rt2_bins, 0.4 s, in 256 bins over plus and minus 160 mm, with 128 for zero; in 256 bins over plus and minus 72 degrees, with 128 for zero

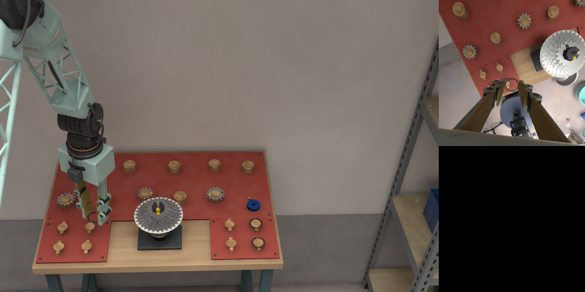R 603 -163 138, 0 1 -100, -50 -87 -2, 40. Base. Camera -514 -428 1343, 76 -5 -65, -4 -100 3

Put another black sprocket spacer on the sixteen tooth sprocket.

0 137 66 164 128 128 119 211 128 128 128
